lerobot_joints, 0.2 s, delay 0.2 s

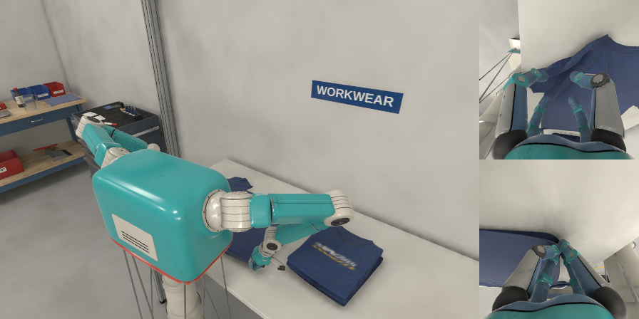R joints 67 58 -123 125 27 -27 -21, 241 -205 28, 1 39 -92, -70 66 27, 0, tips 0 -2 121, 8 0 128, 0 11 127, -6 0 127. L joints 65 95 -94 127 -93 52 96, 307 384 169, 0 -15 -99, 62 78 -12, 49, tips 0 31 123, 32 0 123, 0 -31 123, -31 0 123. Torso joints 559. Base. Camera -490 -671 1014, 71 51 -48, 56 -83 -4
{"right_j1.pos": 66.8, "right_j2.pos": 57.5, "right_j3.pos": -123.1, "right_j4.pos": 125.0, "right_j5.pos": 27.0, "right_j6.pos": -27.3, "right_j7.pos": -21.2, "right_grip.pos": 0, "right_thumb_x.pos": 0.0, "right_thumb_y.pos": -1.8, "right_thumb_z.pos": 121.2, "right_index_x.pos": 7.6, "right_index_y.pos": 0.0, "right_index_z.pos": 128.2, "right_middle_x.pos": 0.0, "right_middle_y.pos": 10.8, "right_middle_z.pos": 126.6, "right_ring_x.pos": -5.7, "right_ring_y.pos": 0.0, "right_ring_z.pos": 127.2, "left_j1.pos": 65.3, "left_j2.pos": 95.2, "left_j3.pos": -93.7, "left_j4.pos": 127.4, "left_j5.pos": -92.7, "left_j6.pos": 51.7, "left_j7.pos": 95.7, "left_grip.pos": 39, "left_thumb_x.pos": 0.0, "left_thumb_y.pos": 31.1, "left_thumb_z.pos": 123.2, "left_index_x.pos": 31.7, "left_index_y.pos": 0.0, "left_index_z.pos": 123.1, "left_middle_x.pos": 0.0, "left_middle_y.pos": -31.0, "left_middle_z.pos": 123.3, "left_ring_x.pos": -30.8, "left_ring_y.pos": 0.0, "left_ring_z.pos": 123.3, "t1.pos": 558.8, "forward.pos": 0.0, "left.pos": 0.0, "turn_left.pos": 0.0}

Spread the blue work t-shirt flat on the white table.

{"right_j1.pos": 66.9, "right_j2.pos": 57.5, "right_j3.pos": -123.1, "right_j4.pos": 125.0, "right_j5.pos": 27.0, "right_j6.pos": -27.2, "right_j7.pos": -21.2, "right_grip.pos": 0, "right_thumb_x.pos": 0.0, "right_thumb_y.pos": 18.1, "right_thumb_z.pos": 105.8, "right_index_x.pos": -35.3, "right_index_y.pos": 0.0, "right_index_z.pos": 93.5, "right_middle_x.pos": 0.0, "right_middle_y.pos": -28.5, "right_middle_z.pos": 92.6, "right_ring_x.pos": 33.8, "right_ring_y.pos": 0.0, "right_ring_z.pos": 94.0, "left_j1.pos": 65.0, "left_j2.pos": 85.4, "left_j3.pos": -97.8, "left_j4.pos": 125.0, "left_j5.pos": -103.4, "left_j6.pos": 51.3, "left_j7.pos": 99.4, "left_grip.pos": 33, "left_thumb_x.pos": 0.0, "left_thumb_y.pos": 29.6, "left_thumb_z.pos": 123.1, "left_index_x.pos": 29.8, "left_index_y.pos": 0.0, "left_index_z.pos": 122.6, "left_middle_x.pos": 0.0, "left_middle_y.pos": -29.9, "left_middle_z.pos": 122.7, "left_ring_x.pos": -29.8, "left_ring_y.pos": 0.0, "left_ring_z.pos": 122.7, "t1.pos": 558.7, "forward.pos": 0.0, "left.pos": 0.0, "turn_left.pos": 0.0}
